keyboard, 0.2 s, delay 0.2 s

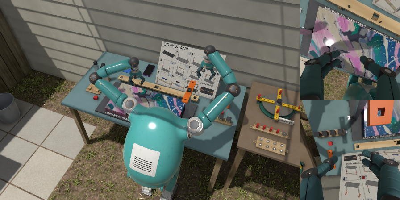R 340 1297 1342, -2 100 -2, -90 -1 44, 59, tips 0 -39 145, 12 38 146, -12 38 146. L -161 1392 1394, 0 100 10, 100 0 -6, 48, tips 0 33 145, 12 -32 146, -12 -32 146. Base. Camera 2346, -3 75 66, 100 4 0

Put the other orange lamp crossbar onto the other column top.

R> d33 f33 w7
